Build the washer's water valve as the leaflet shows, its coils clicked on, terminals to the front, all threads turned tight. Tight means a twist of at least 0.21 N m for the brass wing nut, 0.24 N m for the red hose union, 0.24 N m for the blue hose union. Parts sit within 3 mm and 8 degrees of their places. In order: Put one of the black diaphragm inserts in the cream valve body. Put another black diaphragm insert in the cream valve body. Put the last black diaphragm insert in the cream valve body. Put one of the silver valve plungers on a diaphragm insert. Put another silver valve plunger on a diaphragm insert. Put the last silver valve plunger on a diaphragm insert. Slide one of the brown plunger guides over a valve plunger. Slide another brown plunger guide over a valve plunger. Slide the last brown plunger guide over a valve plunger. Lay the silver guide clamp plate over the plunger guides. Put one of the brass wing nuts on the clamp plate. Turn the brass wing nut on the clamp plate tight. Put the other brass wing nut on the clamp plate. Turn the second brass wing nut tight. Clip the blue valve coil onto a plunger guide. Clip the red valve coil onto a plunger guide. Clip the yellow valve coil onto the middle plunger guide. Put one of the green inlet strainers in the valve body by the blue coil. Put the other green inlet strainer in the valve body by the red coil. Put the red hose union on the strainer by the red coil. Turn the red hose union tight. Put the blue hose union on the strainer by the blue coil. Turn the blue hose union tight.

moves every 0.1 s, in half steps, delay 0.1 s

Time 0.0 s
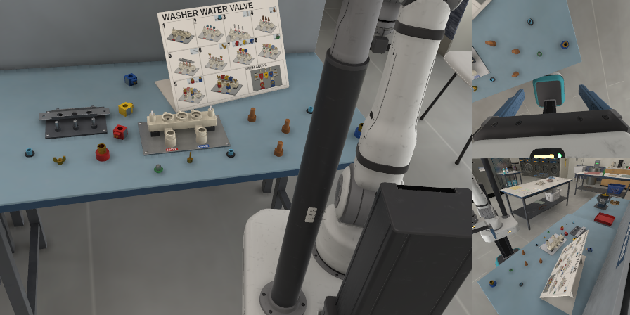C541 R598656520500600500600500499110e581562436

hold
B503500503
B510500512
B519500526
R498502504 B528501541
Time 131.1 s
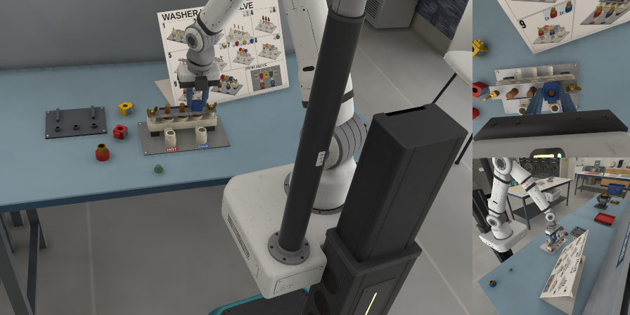C541 R488702540497599510597500526032e531572491

R497468499
R478462495498502501500
R455462488498506501508
R418468477497514499500
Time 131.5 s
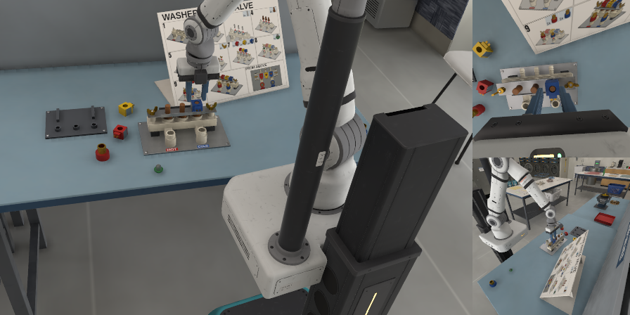C541 R486696540497599510597500526032e534570488

R388478470496520498500
R368492464495526499500
R364506461494530501500
R368528464494532501500
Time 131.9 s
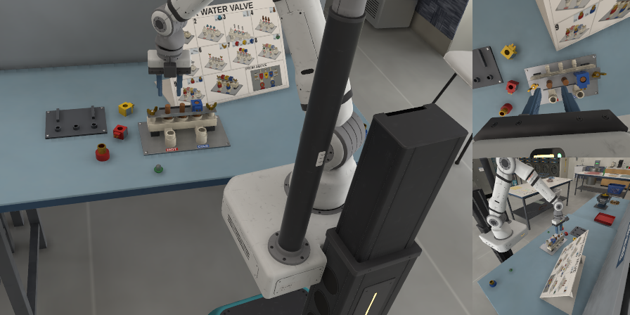C541 R465691534500600508599499512040e524573486

R376548466494532501500
R399572473494532501500
R429582480494530501500
R460574489495528503500
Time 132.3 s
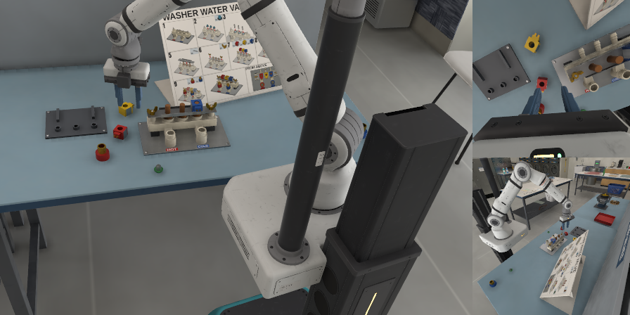C541 R439702527501600503599499487040e502589489

R482554494495524503500
R495532499497518502500
R500518500498510501500
R501508502
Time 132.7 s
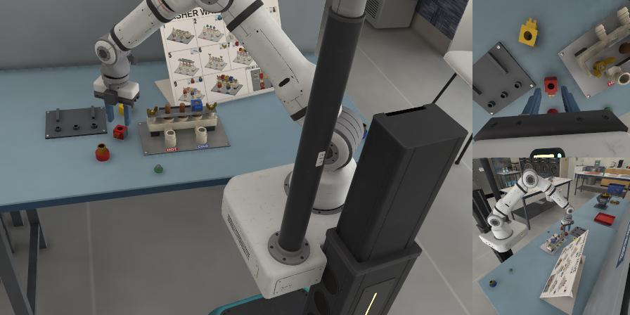C541 R435712525501600500596500473040e498594491

R503504501
hold
hold
hold
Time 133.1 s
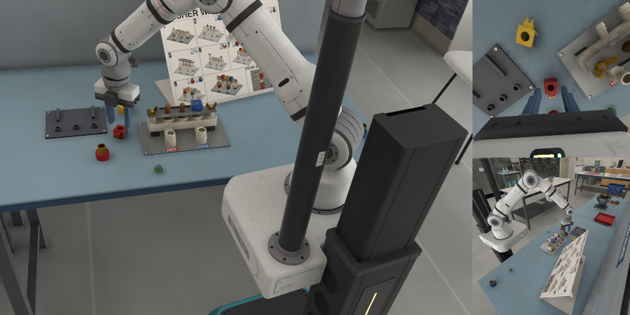C541 R435713525500600500596500471040e498594491

R500510500
R497520499
R497528499
R500528500
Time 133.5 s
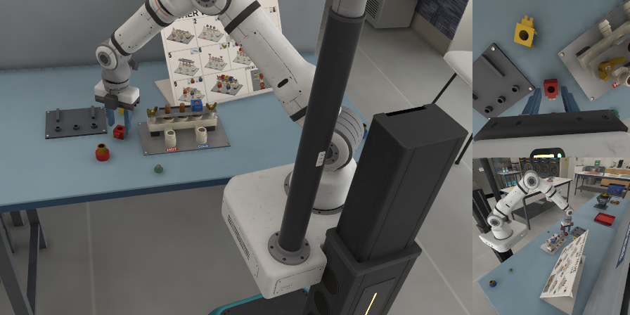C541 R435716525500600500596500471040e497595492

R502522499
R500514500
hold
hold
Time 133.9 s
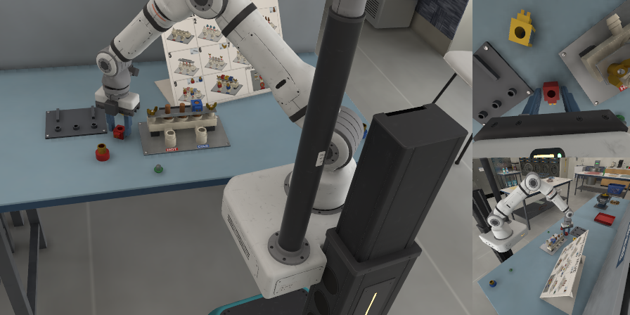C541 R435720525500600500596500471040e495598493

R500498500498500501460
hold
R501500502500500500500
hold
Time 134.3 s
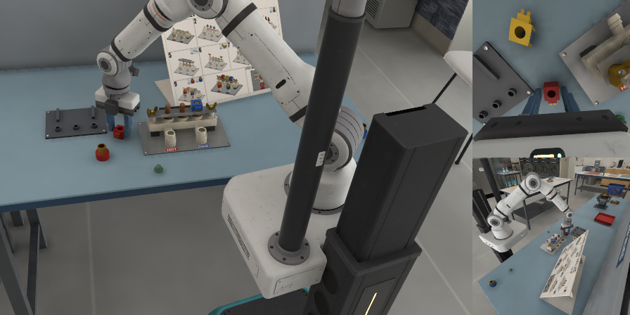C541 R434720525500600500596500471035e495598493

R502500499
hold
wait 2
R500494500
R500486500
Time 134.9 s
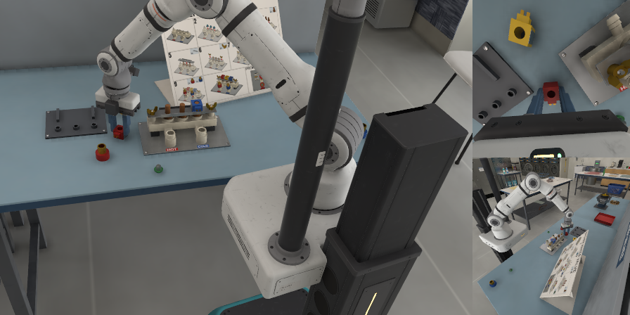C541 R435720525500600500596500471029e495598493

R503466501500496500500
R508446502500490500500
R526414508500482500500
R548392513500474500500
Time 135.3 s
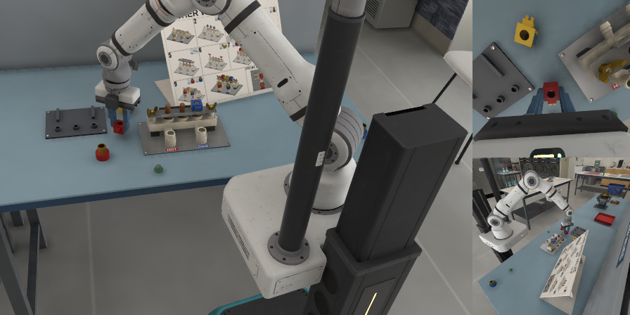C541 R435714526500600500597500474029e498594492

R578390520500468500500
R603410526500464500500
R613444532500464500500
R609476532501464497500
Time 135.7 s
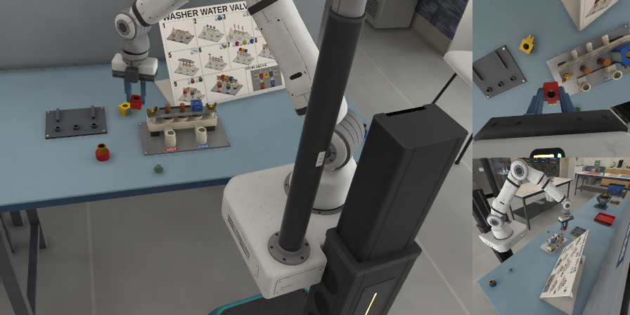C541 R453691530499600500600501499029e519577488

R579506522501466497500
R548524513501468497500
R520526506502476499500
R508518502500486500500
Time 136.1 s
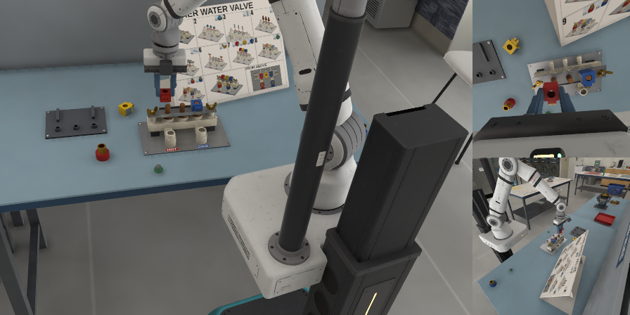C541 R467692534500600500598500520029e524574489

R502508499500494500500
hold
hold
hold
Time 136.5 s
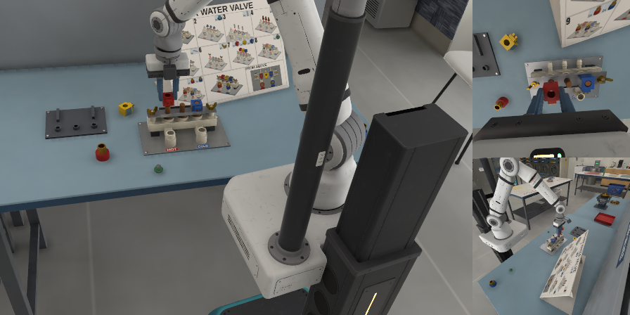C541 R468694534500600500596500526029e523575490

hold
R498502501
R498506501
R498510501
R500512500
R500518500
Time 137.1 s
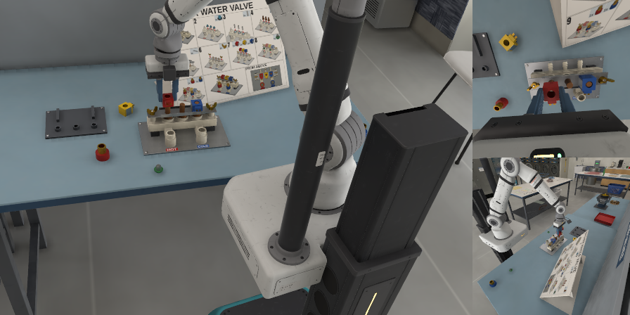C541 R467696535500600500596500526029e522576491

R500524500
R500526500
R502522499
R502516499
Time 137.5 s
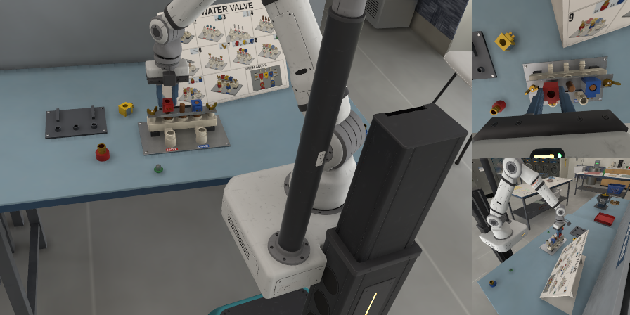C541 R467700535500600500596500526029e521577492

hold
hold
R500500500
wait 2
R500506500
R500512500
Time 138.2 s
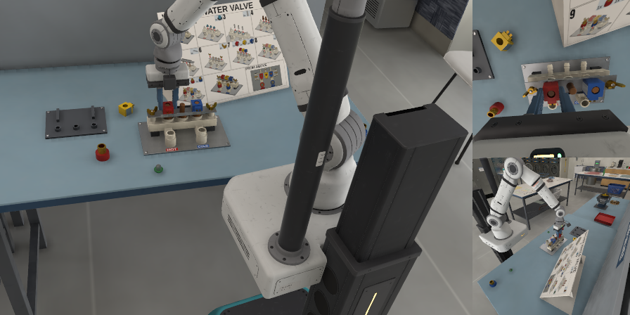C541 R468702535500600500596500526029e520578493

R500518500
R500522500
R500524500
hold
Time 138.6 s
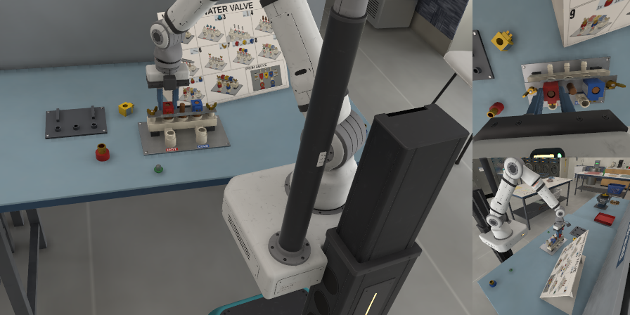C541 R468703535500600500596500526029e519578493

hold
R500512500
R500504500
R500500500
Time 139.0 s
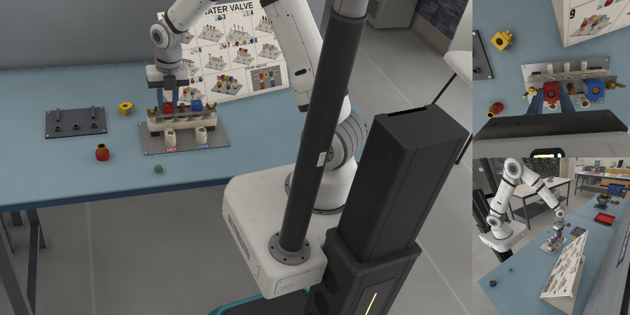C541 R468703535500600500596500526029e519578493

R500496500
R500494500
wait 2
R500498500
R500500500500500500510
R500500500500500500503
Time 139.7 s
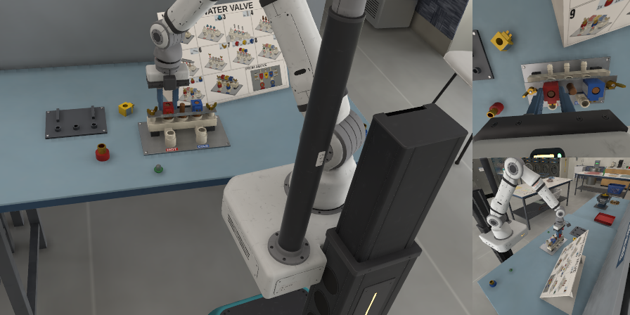C541 R468703535500600500596500526029e520578493

hold
R500494500
R499486498
R502476499
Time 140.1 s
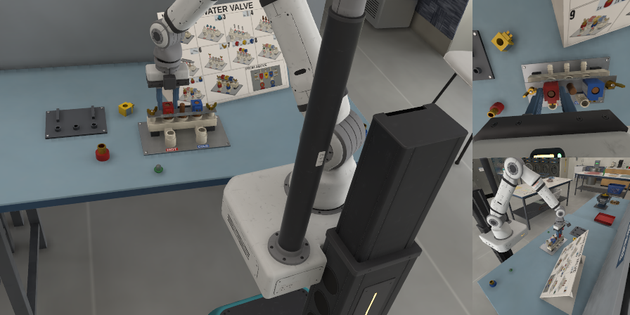C541 R467701535500600500596500526032e520577492

R498470501
R485472509500496500500
R463480520500490500520
R435496540500480500500
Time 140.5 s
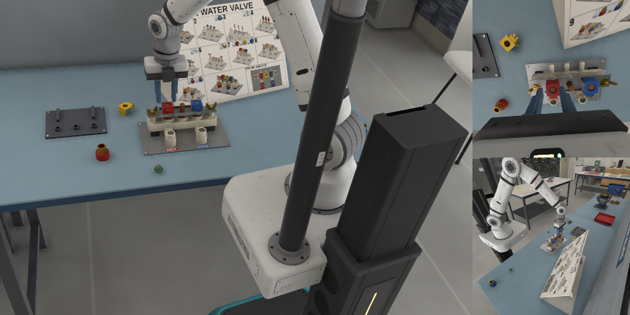C541 R464696537500600500596500529032e521577492

R413514553500472500500
R399532562500466500500
R398542560500462500500
R410552553500460500500
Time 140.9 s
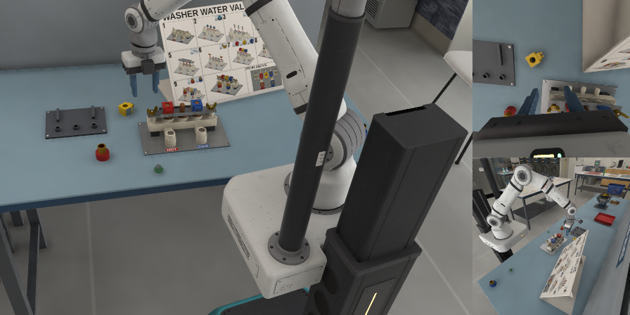C541 R448700547500600500588500547052e511586498

R429556541501460502500
R455550525501464502500
R478536514501468502500
R493524504501476502500
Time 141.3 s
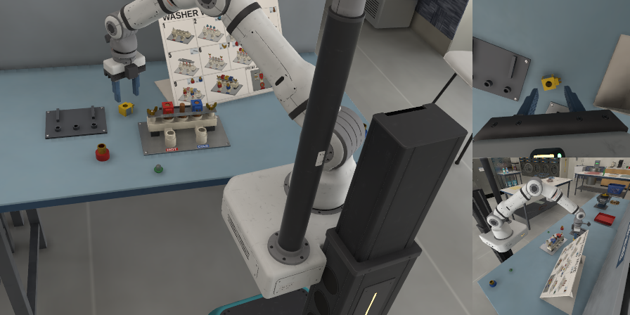C541 R435711554500600499570500571052e498604506

R498514501501484502500
hold
R500502500
hold
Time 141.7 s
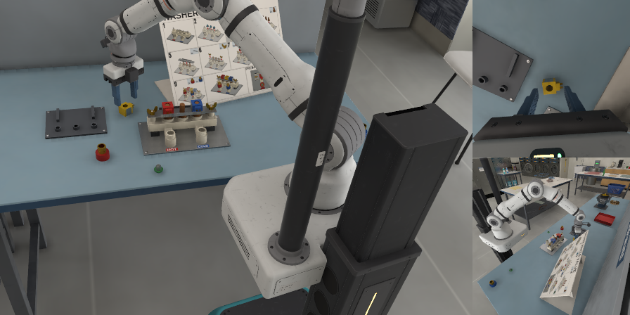C541 R434713555500600500565500576052e498605507

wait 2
R502506499500498500500
R502516499500496500500
R502522499
R500522500
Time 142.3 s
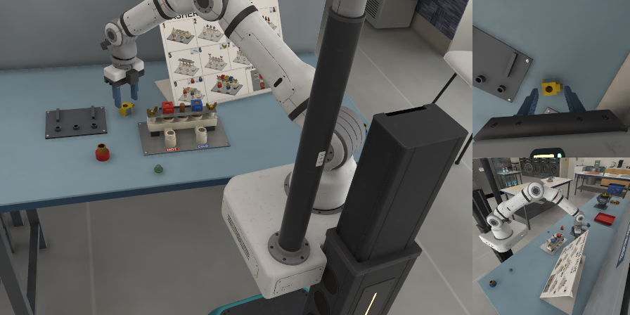C541 R435715555500600500564500577052e498606507

R500516500
R500510500
R500504500
hold
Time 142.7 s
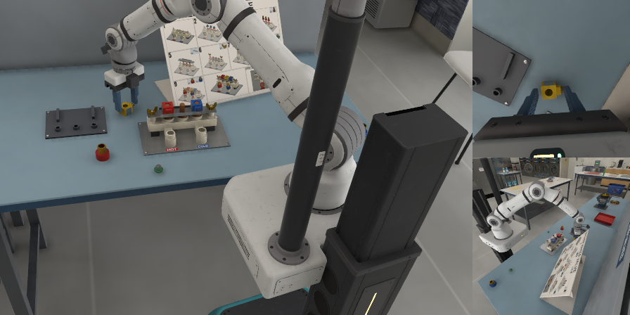C541 R435718555500600500564500577052e497607508

R500500500500500500460
R500500500500500500460
R502500499500500500460
R502498499500500500460
R500498500500500500461
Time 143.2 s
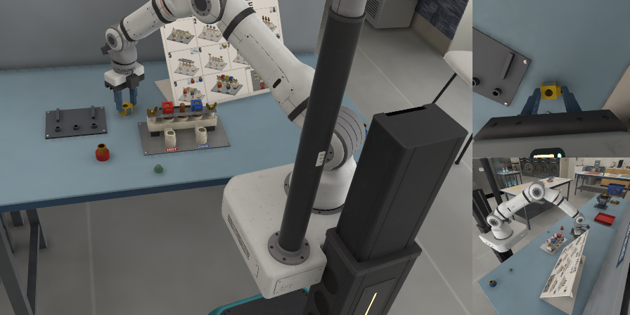C541 R435718555500600500564500577039e497608508

hold
R500500500
hold
hold
R500494500
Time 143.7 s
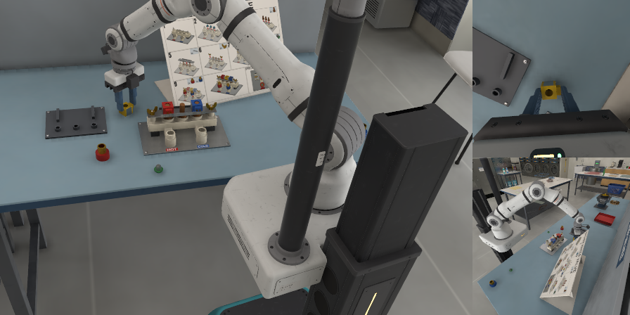C541 R435718555500600500564500577038e497608508

R500484500500502500500
R503468498500516500500
R509452495500534500500
R524428490500564500500
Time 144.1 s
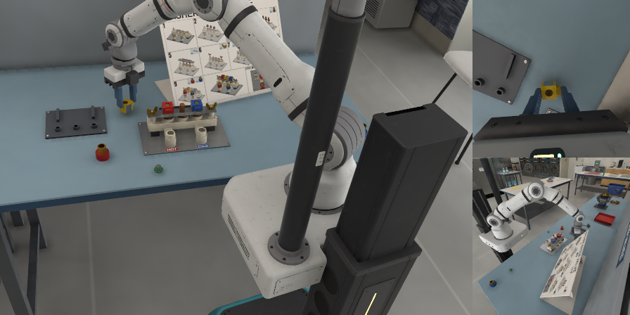C541 R435714554500600500570500572038e498606507

R547408481500588500500
R575406469499602498500
R597420459499606498500
R612444453497608499500
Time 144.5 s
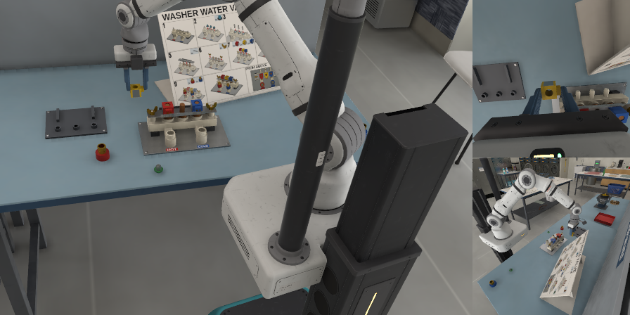C541 R446697550500600500599500517038e507591501

R619462449498608501500
R615480451499608498500
R602496456499608498500
R573510470499606498500
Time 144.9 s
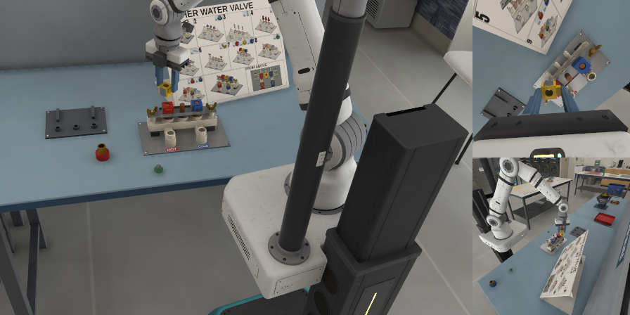C541 R469690540500600500583501444038e524575492

R545516482497600499500
R523514491499578498500
R510510496500552500500
R503506498500526500500
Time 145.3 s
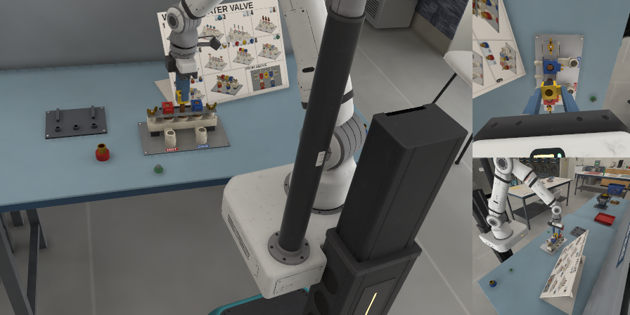C541 R478692536500600500533500406038e530572489

hold
hold
hold
hold
R498502501
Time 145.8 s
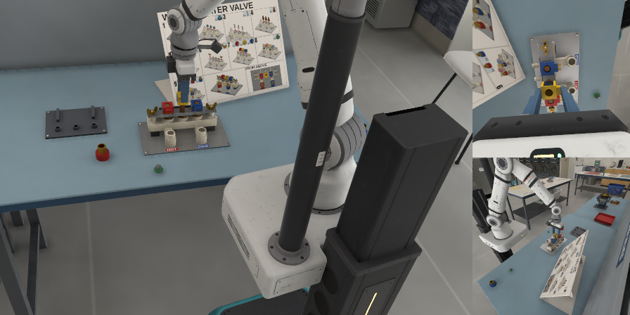C541 R478693536500600500526500404038e529572489

R498506501
R498510501
R500514500
R502520499500502500500
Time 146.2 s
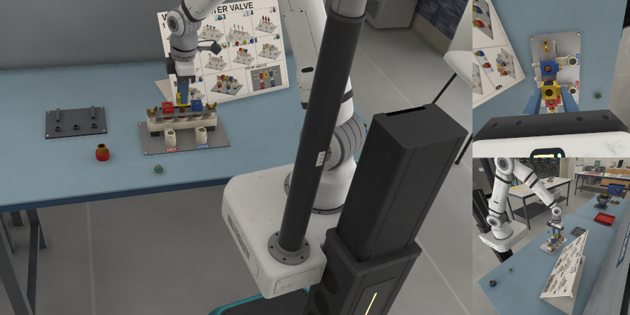C541 R478695536500600500527500404038e528573490

R502524499
R500524500
R500522500
R500516500
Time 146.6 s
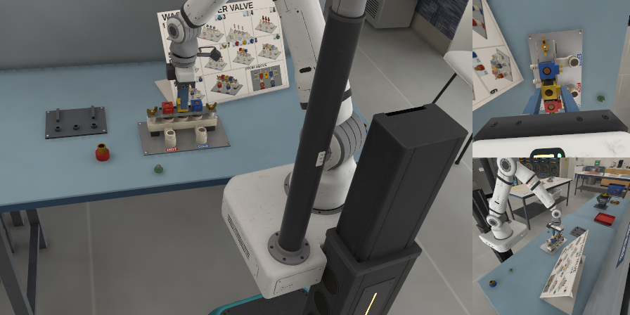C541 R478699536500600500526500403038e527574492

R500508500
hold
hold
R500508500
R500514500
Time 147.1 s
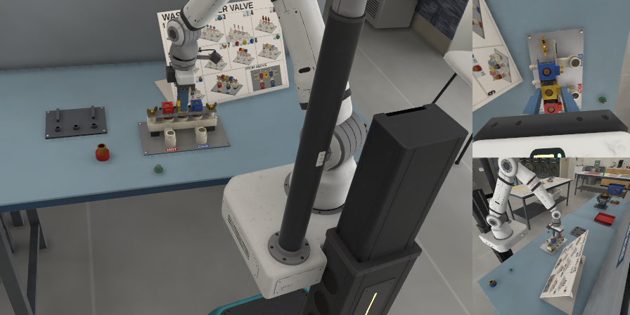C541 R478701536500600500526500403038e526575493

R500520500
R500524500500500500500
R500524500
R500524500
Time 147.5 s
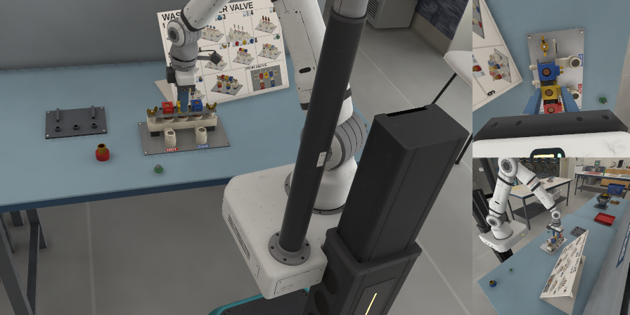C541 R478701536499600501526501403038e525575493

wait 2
R500514500
R500504500
R500500500
R500496500
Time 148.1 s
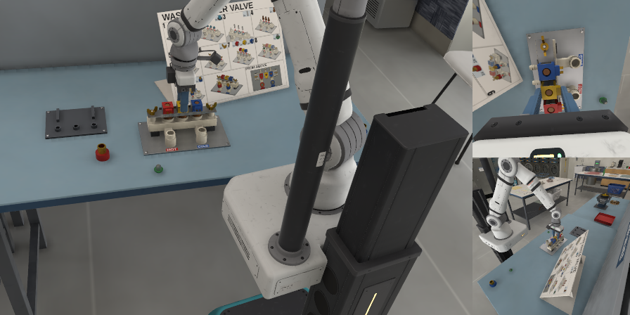C541 R478701536500600500526501403038e526575492

R500494500
hold
hold
R500496500
R500500500500500500510
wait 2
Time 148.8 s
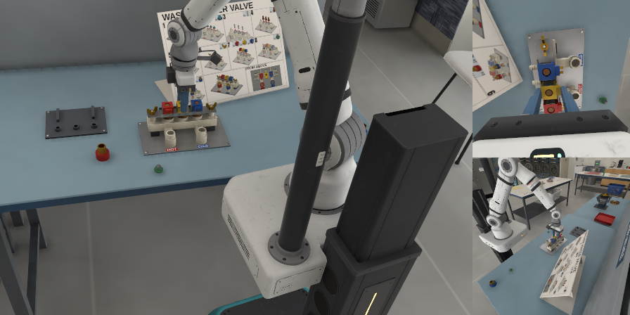C541 R478701536499600501526501403041e526575492

hold
R501500497
R501494497
R500488500
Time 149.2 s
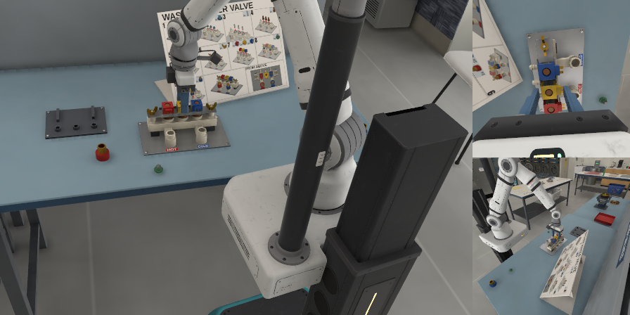C541 R478701536500600500526501403048e526575492

R500480500
R504474500
R521470499
R545472501499498498484
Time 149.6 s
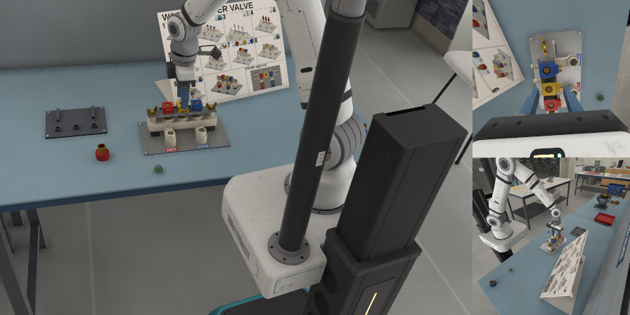C541 R479696536500600501526501403048e529572490

R583484501
R614494503500496500500
R633504503500496500500
R640510503500494500500
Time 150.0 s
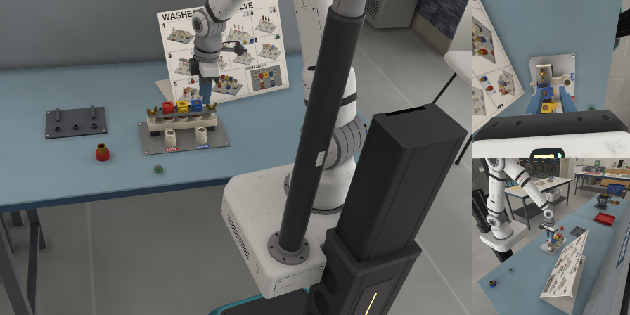C541 R501694537499600500528500404032e541567487

R640516503500494500500
R640518503502494499500
R639522502501494497500
R639524502501492497500
